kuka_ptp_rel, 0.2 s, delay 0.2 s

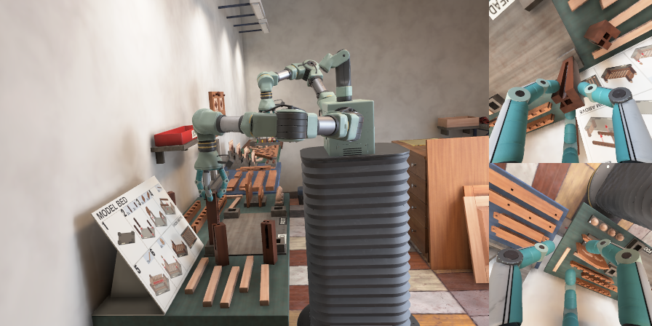R joints -14 132 27 118 -78 93 101, 363 -321 341, 0 0 -100, 0 100 0, 52, tips 0 -34 147, 29 17 147, -29 17 147. L joints 103 60 -98 85 -121 112 78, 516 431 199, 2 -1 -100, -1 100 -1, 32, tips 0 20 146, 22 -13 146, -22 -13 146. Torso joints 353. Base. Camera 239 1597 506, 13 -98 -17, -99 -12 -8

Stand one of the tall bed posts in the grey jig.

R: GRIP(52.4)
L: PTP_REL {A1 -0.55, A2 0.06, A3 0.12, A4 0.11, A5 0.04, A6 -0.55, A7 0.33}
L: GRIP(16.8)
L: SET_thumb({thumb_x 0.0, thumb_y 1.2, thumb_z 0.3})
